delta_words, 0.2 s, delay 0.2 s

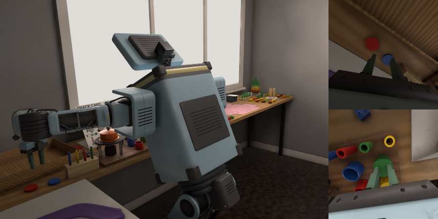R -158 510 1547, -1 100 0, 73 1 68, 22. L -610 478 1058, 1 100 1, 38 -1 92, 40. Base. Camera 584, -1 22 97, 100 4 0

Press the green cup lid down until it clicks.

R right 1 up 9 tipnear 1 open 15 L left 1 away 2 tipaway 0 B500500500
